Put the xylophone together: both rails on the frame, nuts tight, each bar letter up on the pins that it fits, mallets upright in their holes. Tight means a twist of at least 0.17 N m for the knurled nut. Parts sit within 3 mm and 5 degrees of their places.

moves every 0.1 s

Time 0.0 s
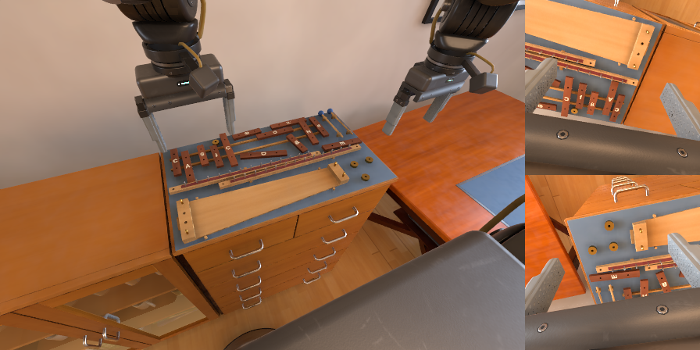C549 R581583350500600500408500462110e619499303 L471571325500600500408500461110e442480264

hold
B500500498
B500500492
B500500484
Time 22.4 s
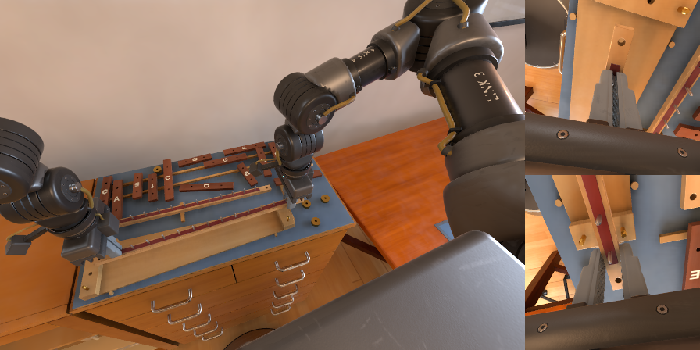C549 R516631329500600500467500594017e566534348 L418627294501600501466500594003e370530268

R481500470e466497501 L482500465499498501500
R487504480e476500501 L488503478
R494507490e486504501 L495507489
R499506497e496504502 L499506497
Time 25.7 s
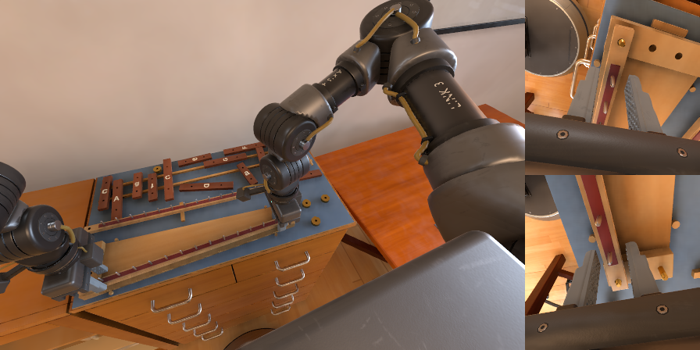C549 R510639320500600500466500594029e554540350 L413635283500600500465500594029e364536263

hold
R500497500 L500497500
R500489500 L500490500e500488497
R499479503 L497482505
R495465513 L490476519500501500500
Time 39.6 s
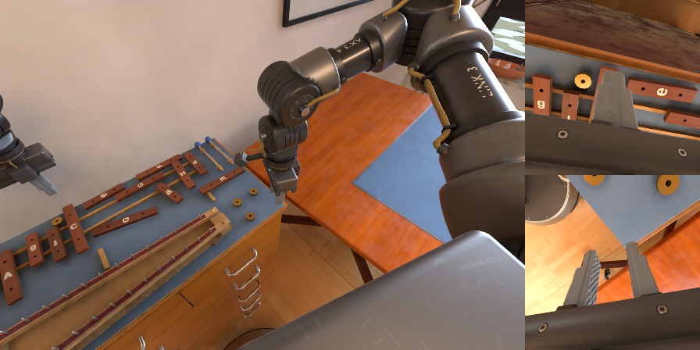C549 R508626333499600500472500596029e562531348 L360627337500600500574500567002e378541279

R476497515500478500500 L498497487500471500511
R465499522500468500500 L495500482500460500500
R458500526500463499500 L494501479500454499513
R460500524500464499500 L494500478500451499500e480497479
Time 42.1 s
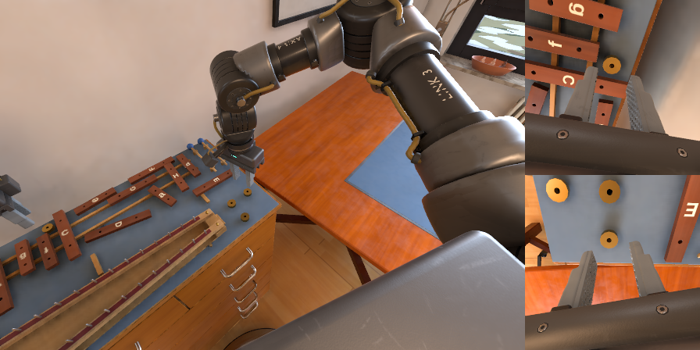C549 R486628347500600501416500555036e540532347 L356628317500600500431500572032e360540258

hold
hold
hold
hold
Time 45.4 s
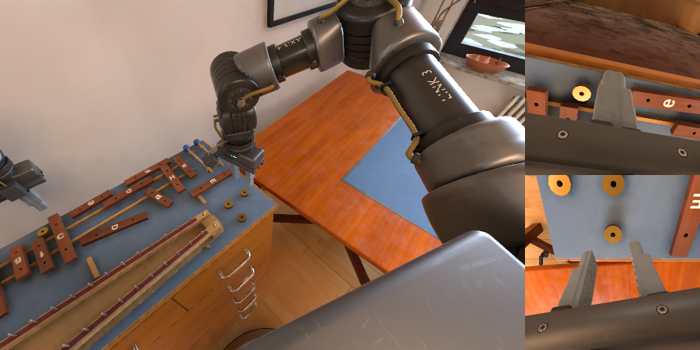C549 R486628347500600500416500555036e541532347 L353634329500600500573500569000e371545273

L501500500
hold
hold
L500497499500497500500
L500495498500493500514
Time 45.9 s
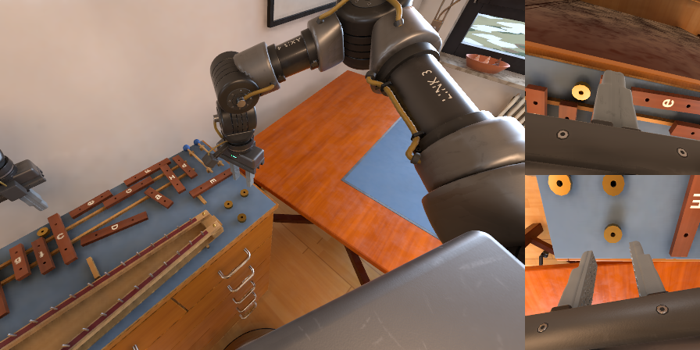C549 R486628347500600500416500555036e541532347 L353634329500600500571500571000e371545273

L501495495500481500508
L503498491500470500511
L503499488500460500500
L503500487500455500510
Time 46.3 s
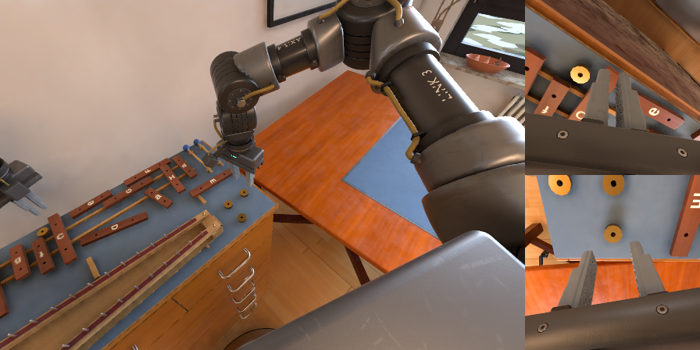C549 R486628347500600500416500555036e541532347 L354633326500600500533500594016e367545269

L503500487500452500500e488499485
L503500487500452499507e490497487
L503499486500452499500e490495486
L504500486500452500505e491499488
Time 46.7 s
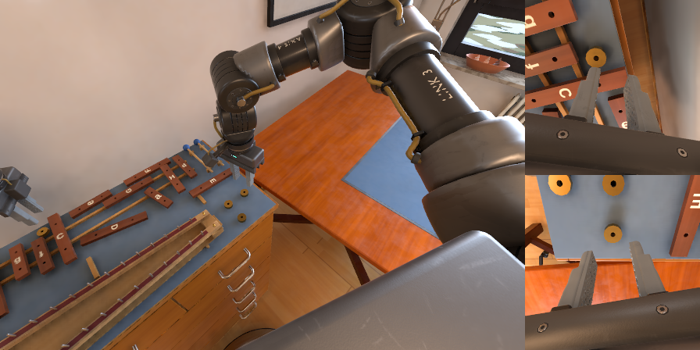C549 R486628347500600500416500555036e541532347 L355633320500600500466500594032e362544263

L503501489500455500500e493498490
L502502493500463499500e496499494
L501506495500477499500e497502496
L501510495e497507497
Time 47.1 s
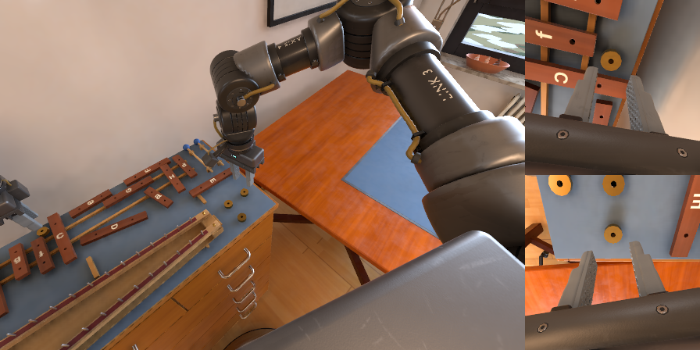C549 R486628347500600500416500555036e541532347 L356634317500600500429500570032e360544260

L501508497
hold
L500500500500500500500
hold
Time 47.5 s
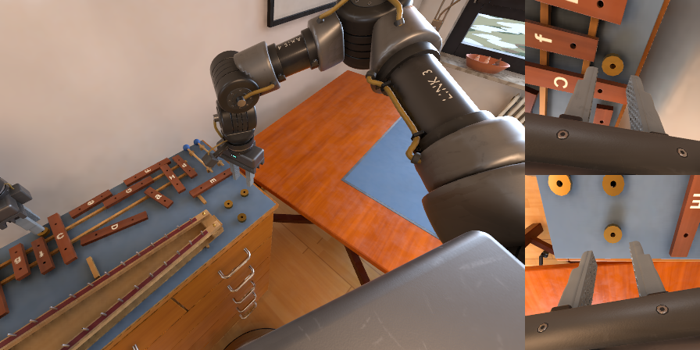C549 R486628347500600500416500555036e541532347 L356636317500600500429500570032e359546259

hold
L500494501
L500488502500503500495
L499489504500514500500
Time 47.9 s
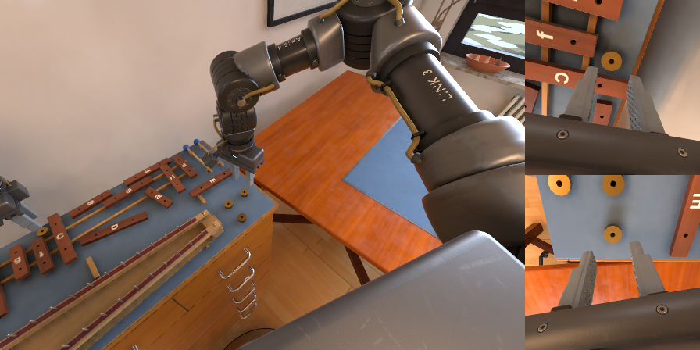C549 R486628347500600500416500555036e541532347 L356633317500600500431500573032e360545259

L499494506500528500488
L498498510500540500500
L498499513500546500493
L497500514500549501500
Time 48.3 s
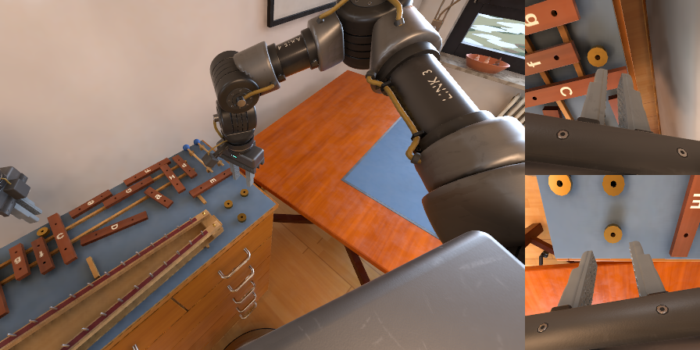C549 R486628347500600500416500555036e541532347 L355632321501600500481500598013e363542263

L497500514500549501495
L497499513500549500500
L497499513500549500494e512502514
L497500511500545500500e509506511
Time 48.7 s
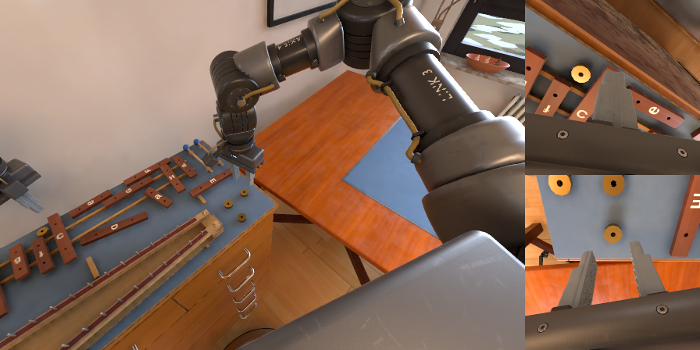C549 R486628347500600501416500555036e541532347 L353632327500600500548500588000e368541270

L498502509500538500500e508504509
L498504506500525500500e506504507
L500506504500513500500e505506506
L500505502e502505503
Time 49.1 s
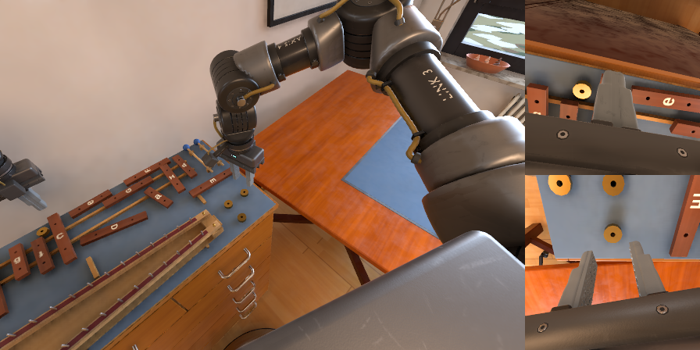C549 R486628347500600500416500555036e541532347 L353634329500600499573500569000e371543273

Le500504501
hold
hold
hold
L500506500
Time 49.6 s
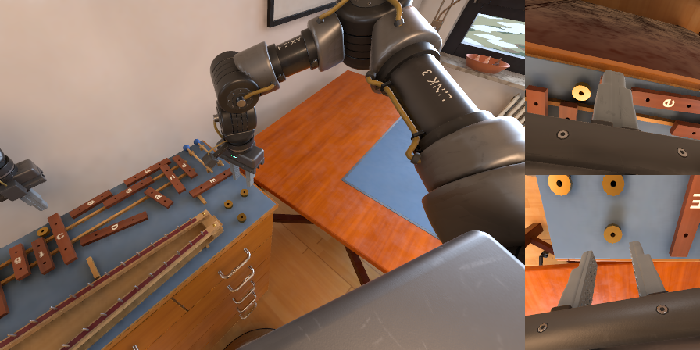C549 R486628347500600500416500555036e541532347 L353634330500600500573500569000e371545273

L499512500
L500518498500500501500
L502519497
L506513493e491509492
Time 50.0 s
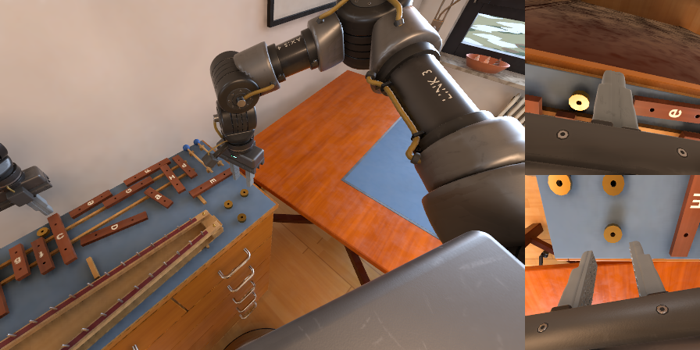C549 R486628347500600500416500555036e541532347 L353640329499600500573501569000e371549273

L509505490501500500500
L511499488
L511498488
L512499488
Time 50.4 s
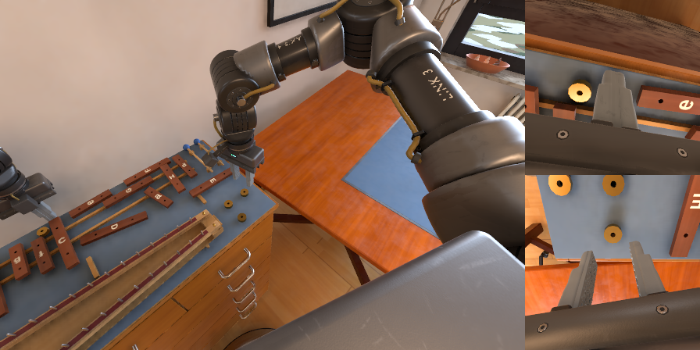C549 R486628347500600500416500555036e541532347 L357641325499600501573500569000e366548268

L511501488
L510501489
L508500491
L505499494
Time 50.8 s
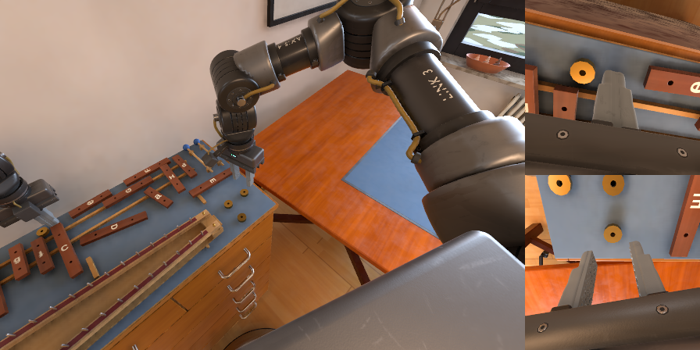C549 R486628347500600500416500555036e541532347 L361641320499600500573500569000e362548264

hold
hold
R500500500
hold
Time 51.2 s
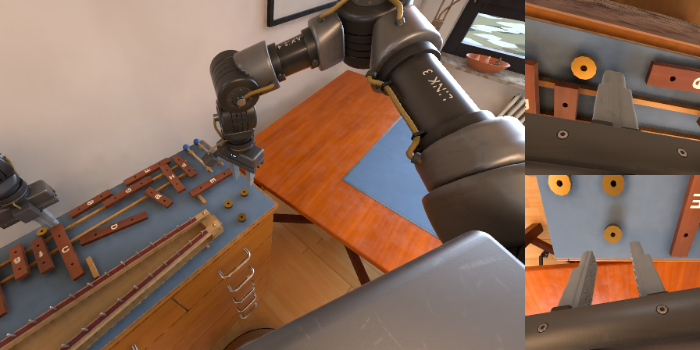C549 R486628347500600500416500555036e541532347 L361641320499600500573500569000e362547263

L500497500
L500493501
L499489502
L498488502
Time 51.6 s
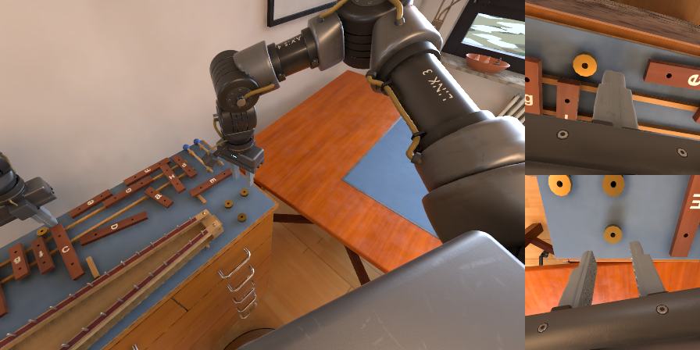C549 R486628347500600500416500555036e541532347 L361638320499600500573500569000e362546263

L498487501500499500500
L498487499500496500500
L498490498500485500514
L498494498500469500507
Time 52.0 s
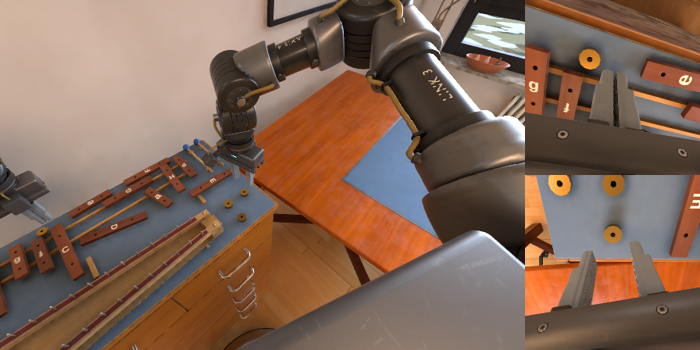C549 R486628347500600500416500555036e541532347 L360634320499600500562500578009e362544262

L498498498500455500508e500503501
L497500498500448500500e499501499
L497500498500445500509e500500500
L497500497500444500500e500500500
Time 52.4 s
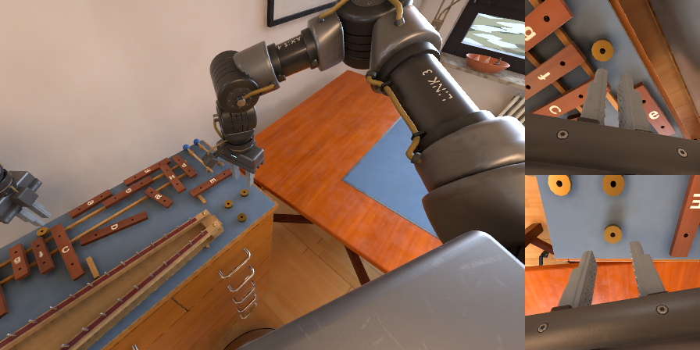C549 R486628347500600500416500555036e541532347 L359634319499600500493500600013e361544262

L497500497500445500505e499501499
L497500496500444500500e499500499
L497500496500444500504e499501499
L497500497500444500500e498500497
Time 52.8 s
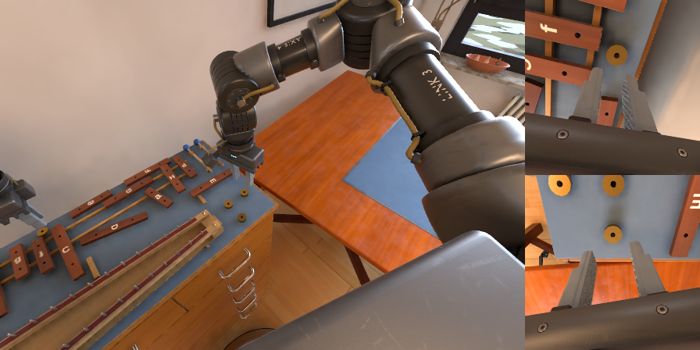C549 R486628347500600500416500555036e541532347 L358634318499600499424500565022e361545261

L496500498500445500505e498500497
L497500498500445500500e499498498
L497500497500444500504
L497499497500444500500e498500497
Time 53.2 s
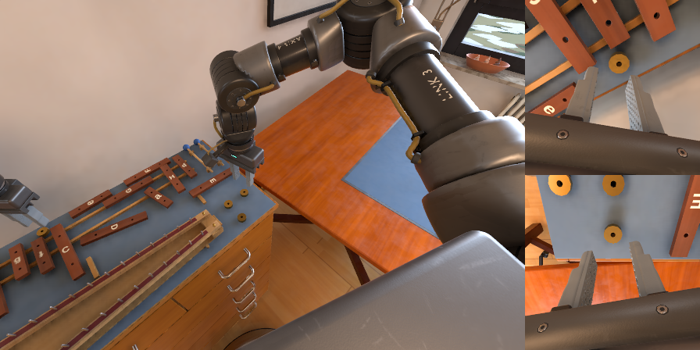C549 R486628347500600500416500555036e541532347 L356634317500600499400500492031e360545260

L497500497500446500504e498499497
L498500498501449500500e499496498
L499502498500460500500
L498505498500475500500
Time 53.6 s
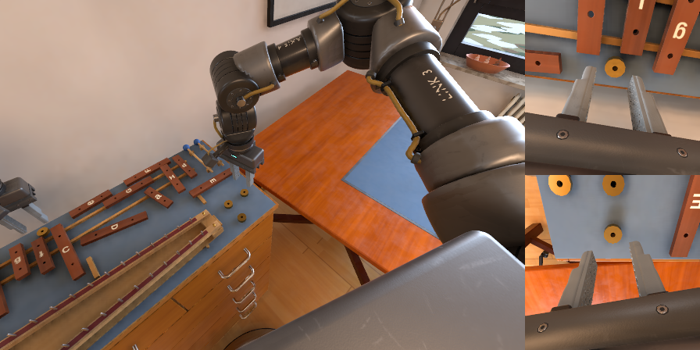C549 R486628347500600500416500555036e541532347 L356634316500600499425500434035e359545259

L498506499500488500500
hold
L500501500500499500504
hold
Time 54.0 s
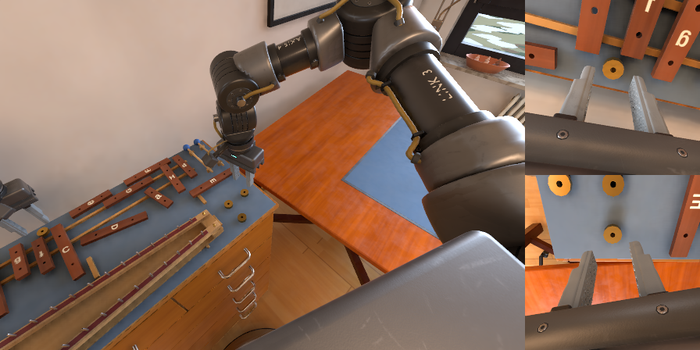C549 R486628347500600500416500555036e541532347 L355636316500600499430500429039e359546259

hold
L500499500501501500497
L500500500
L500500500500500500500
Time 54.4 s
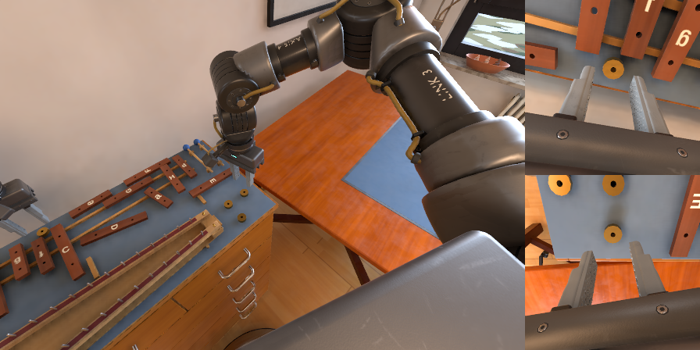C549 R486628347500600500416500555036e541532347 L355636316500600500429500429036e359546258

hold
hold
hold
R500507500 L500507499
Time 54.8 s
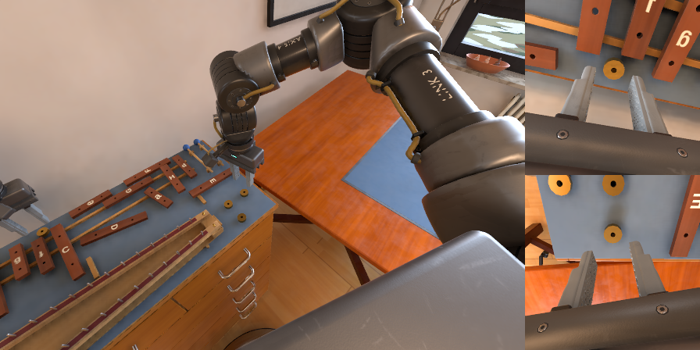C549 R486628347500600501416500555036e541532347 L355636316500600500430500429036e359546259

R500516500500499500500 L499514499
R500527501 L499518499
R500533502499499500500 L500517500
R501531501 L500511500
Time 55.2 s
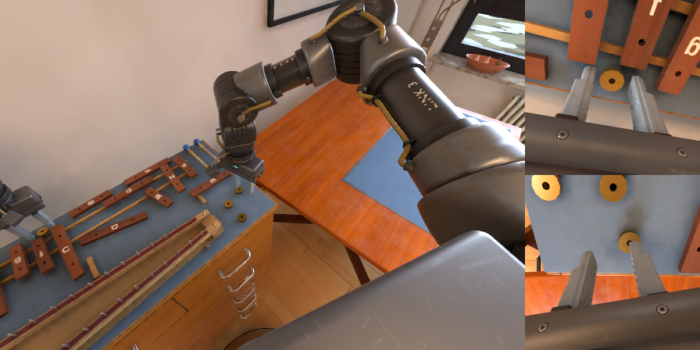C549 R486639348501600499416501554036e540539348 L355643315500600499430500429036e359550259

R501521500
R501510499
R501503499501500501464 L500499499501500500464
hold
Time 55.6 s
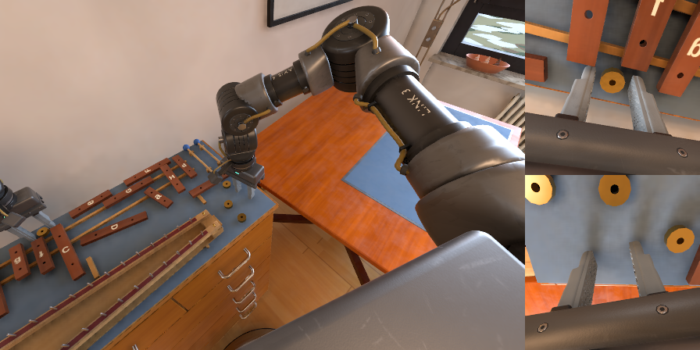C549 R486643348500600500415500553030e539543349 L355643316500600500430500429036e359551259

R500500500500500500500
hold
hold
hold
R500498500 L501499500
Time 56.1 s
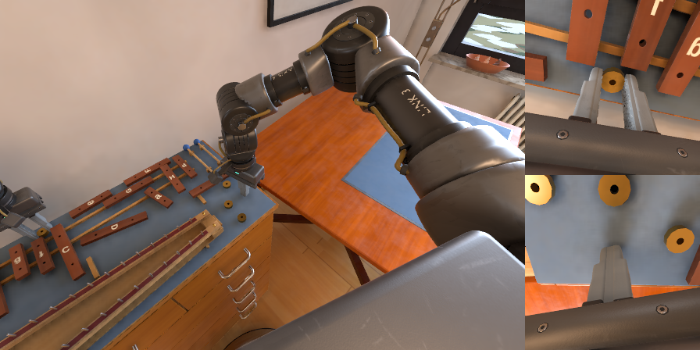C549 R486643348500600500415500553000e539543349 L355643316500600500430500429022e359551259

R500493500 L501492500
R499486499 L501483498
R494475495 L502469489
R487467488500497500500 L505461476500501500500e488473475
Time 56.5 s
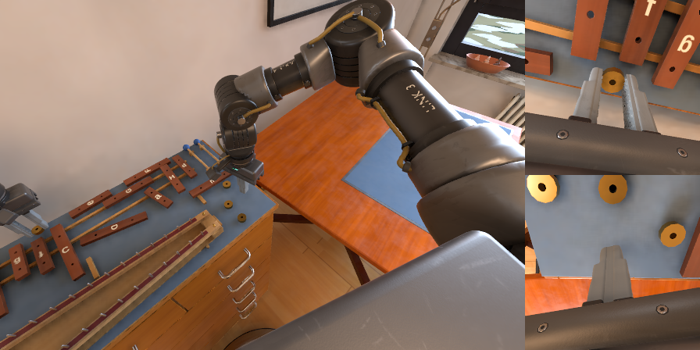C549 R485638347500600500415500553000e539539348 L355637314500600500430500429022e357547256

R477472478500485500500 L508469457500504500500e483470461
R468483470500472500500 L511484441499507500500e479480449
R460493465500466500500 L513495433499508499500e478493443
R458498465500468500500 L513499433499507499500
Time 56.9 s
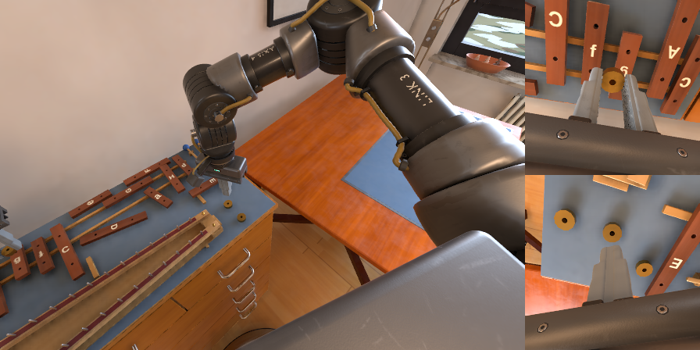C549 R473630337500600500403500524000e528533344 L359628294499600501424500435022e349539237

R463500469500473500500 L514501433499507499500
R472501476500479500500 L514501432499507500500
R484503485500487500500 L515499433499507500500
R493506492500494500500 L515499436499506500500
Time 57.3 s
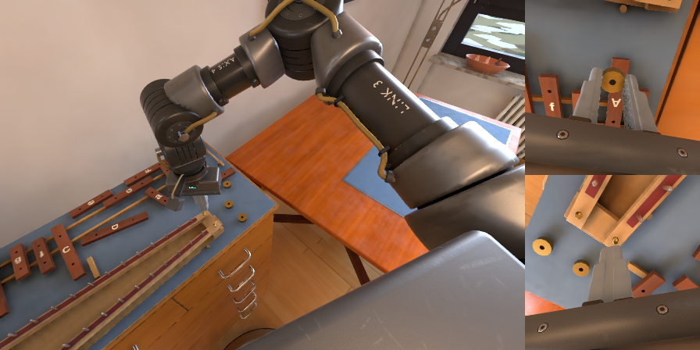C549 R461631326500600500400500493000e515532338 L365628266499600500418500442022e344543213

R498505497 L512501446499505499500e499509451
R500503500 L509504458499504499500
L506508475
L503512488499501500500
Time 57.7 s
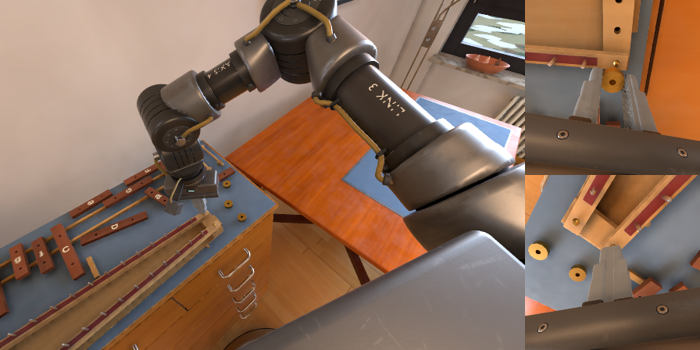C549 R461632326500600500400500492000e514533338 L369629249500600500415500447022e344546197

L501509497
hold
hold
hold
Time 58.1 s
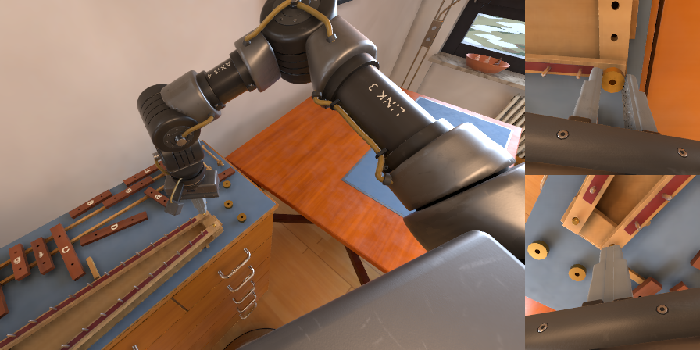C549 R461632326500600500400500492000e514533337 L369632248500600499415500447022e344547196

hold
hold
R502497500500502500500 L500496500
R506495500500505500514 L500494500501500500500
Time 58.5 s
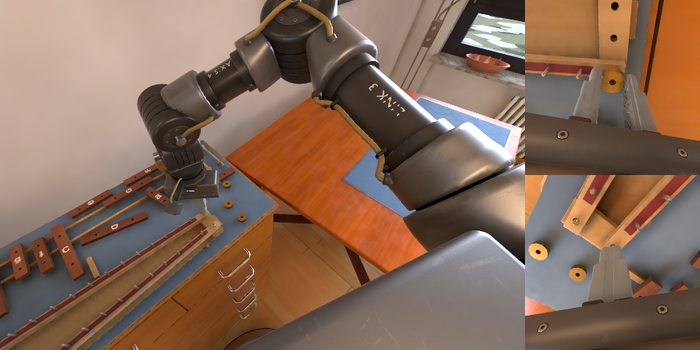C549 R461631326500600500400500493000e514533337 L369631248500600500415500447022e344547196

R517495501500512500512 L500498500
R528498501500520501527 L501504499
R539500501500528501500 L501505500
R545501501500533500524
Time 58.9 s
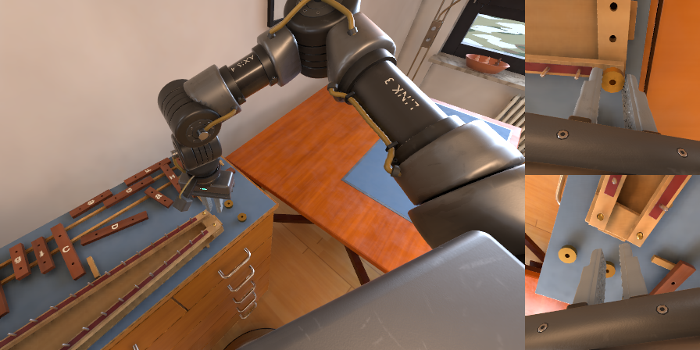C549 R471630326499600500402499519023e524533342 L369632248500600500415500447022e344548196

R541505501500530500500e533503512
R531509500500524500500
R517512500499513500500
R507513500499505499500
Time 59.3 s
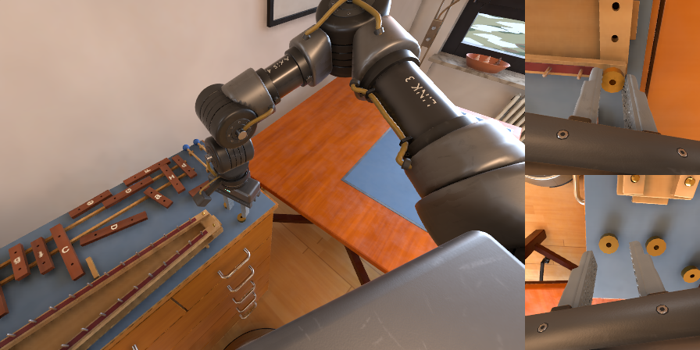C549 R484633326499600500414499550036e534535346 L369632248500600500415500447022e343548196

R501509500
R500504500
hold
hold
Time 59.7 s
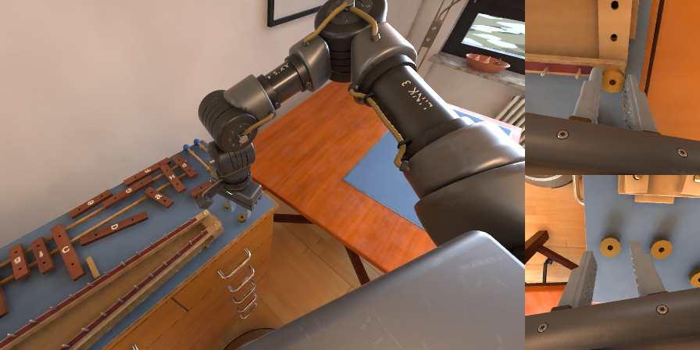C549 R485636326500600500414500551036e534537346 L369632248500600500415500447022e344548196

hold
hold
R501507501
R502514501501501500500
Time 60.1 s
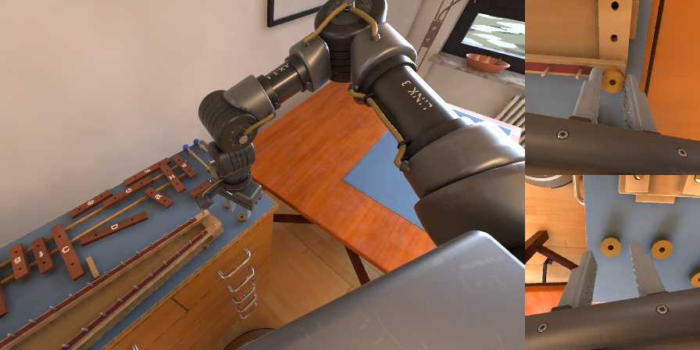C549 R485637326500600500414500551036e534538347 L369632248500600500415500447022e344548196

R503518501
R502517501
R501511500
R500504500500500500464
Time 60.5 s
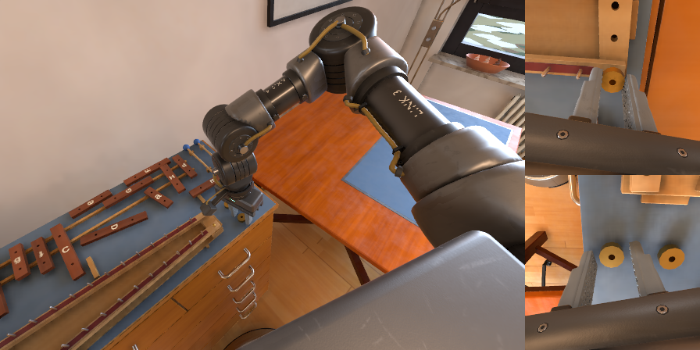C549 R485643326500600500415500552036e533543347 L369632248500600500415500447022e344548196

hold
hold
hold
hold
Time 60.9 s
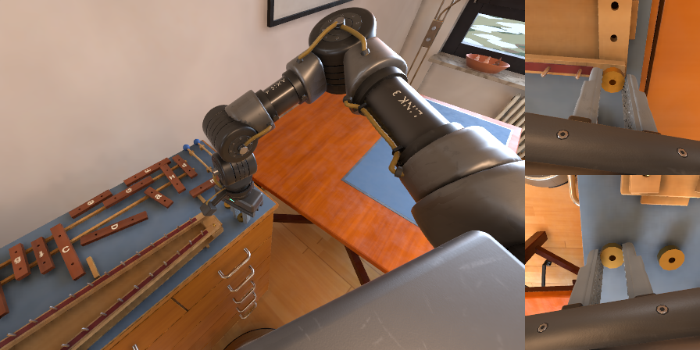C549 R485643327500600500415500552022e534543347 L369632248500600500415500447022e344548196

hold
R500499500
R500492500
R499484499500499501500
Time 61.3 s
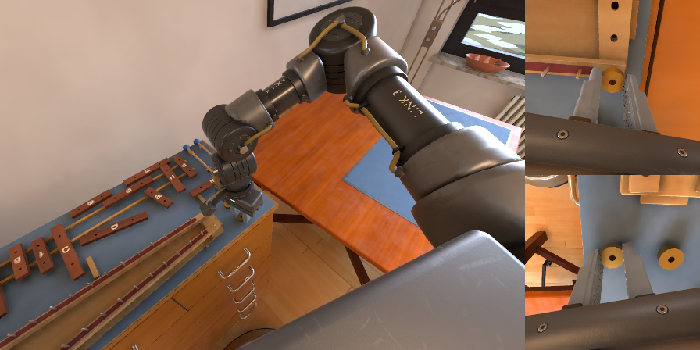C549 R485642327500600500415500552022e534542347 L369632248500600500415500447022e344548196

R490473499500496500500
R480467499500490500500
R464473498500476500500
R455486498500464499500e460485482
